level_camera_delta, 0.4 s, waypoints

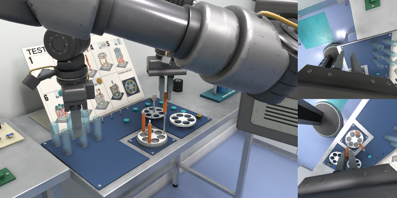R 54 357 805, 0 100 0, -99 0 -14, 10. L -163 347 588, 0 100 0, -31 0 95, 21. Base. Camera 492, 0 42 91, 100 -1 0

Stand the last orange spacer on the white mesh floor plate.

R501526500500500500497 L500500500 B500500500
